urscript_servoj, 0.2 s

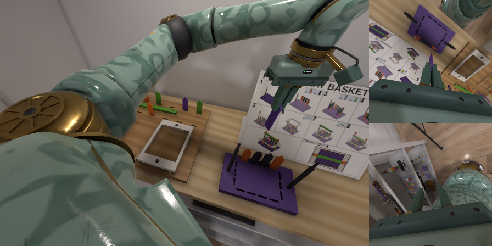R joints -2 45 -80 65 -98 -37 77, 147 -298 538, 54 37 -76, -69 -32 -65, 34. L joints 99 36 -75 96 -137 136 -114, 491 174 1105, -1 1 -100, -82 57 1, 4. Torso joints 335. Base. Head 54 47. Camera 114 65 1371, 40 55 -73, 81 -59 0
servoj([-0.0265, 0.7941, -1.3941, 1.1432, -1.7184, -0.6448, 1.3526]) # right
rq_move(177) # right
servoj([1.7342, 0.6218, -1.3119, 1.6734, -2.3854, 2.3658, -1.9951]) # left
rq_move(246) # left
set_torso([0.335])
set_base([0.000, 0.000, 0.0000])
set_head([0.9385, 0.8155])

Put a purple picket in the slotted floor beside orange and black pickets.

servoj([-0.0265, 0.7929, -1.3947, 1.1405, -1.7198, -0.6463, 1.3552]) # right
servoj([1.7495, 0.4553, -1.3371, 1.5336, -2.3812, 2.3210, -2.1154]) # left
rq_move(255) # left
set_base([0.000, 0.000, 0.0001])
